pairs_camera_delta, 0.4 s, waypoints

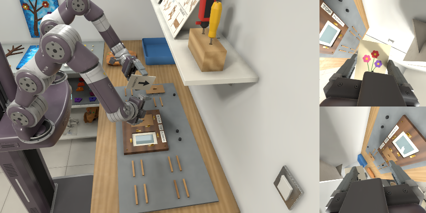R -71 11 1026, 32 -3 95, -36 92 15, 94. L -89 -119 1112, 54 75 -39, 38 -62 -69, 89. Base. Camera 1709, 3 -78 -62

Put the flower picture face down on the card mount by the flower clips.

R: position x=-56 y=-82 z=-8 rotation rx=+22.6 ry=-15.4 rz=-2.7 | L: position x=-22 y=-15 z=-44 rotation rx=-15.8 ry=+1.6 rz=+7.0 grip=-6 | base forward=+0 left=+0 turn_left=+0.0
